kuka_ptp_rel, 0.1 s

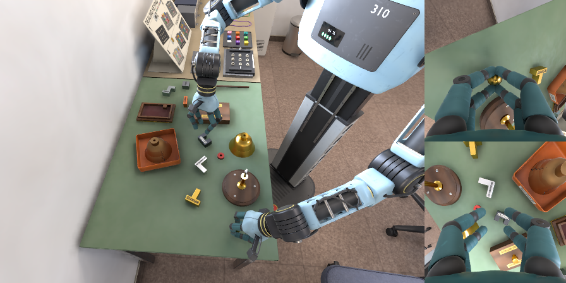R joints 29 53 -51 117 52 -78 117, 429 -184 153, 19 16 -97, 43 -90 -6, 30, tips 18 -23 131, 19 23 131, -19 23 131, -19 -23 131. L joints 16 14 -19 78 36 -67 130, 528 141 45, 29 -37 -88, 41 -79 46, 0, tips 19 6 130, 19 -5 130, -19 -7 130, -19 5 130. Torso joints 834. Base. Camera 690 212 749, -34 -45 -83, -81 59 1

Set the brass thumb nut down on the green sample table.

R: PTP_REL {A1 0.20, A2 -1.91, A3 -2.36, A4 2.11, A5 -1.64, A6 -3.66, A7 1.03}
R: GRIP(29.4)
L: GRIP(0.3)
